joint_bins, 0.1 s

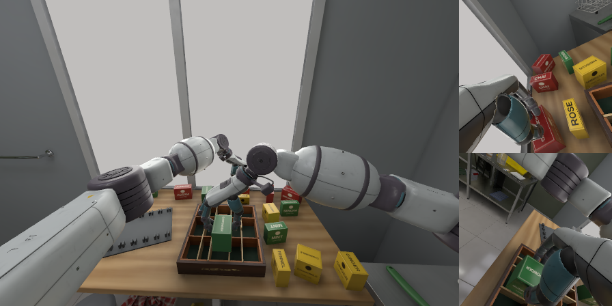R joints 110 38 -77 112 99 -65 -18, 606 43 1065, 0 0 -100, 1 100 0, 54, tips 22 19 153, 30 94 154, 6 94 154. L joints 112 13 -81 43 108 -66 -48, 957 -29 1012, 0 0 -100, -29 96 0, 20, tips 21 -38 154, 29 -78 155, 6 -78 154. Torso joints 446. Base. Head 2 20. Camera 226 5 1444, 94 4 -34, 4 -100 0

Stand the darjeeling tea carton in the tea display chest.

128 127 128 128 128 128 128 84 128 128 128 128 128 128 128 128 128 128 128 128 128 128 128 128 43 128 128 128 128 128 128 128 128 128 128 128 128 128 128 128
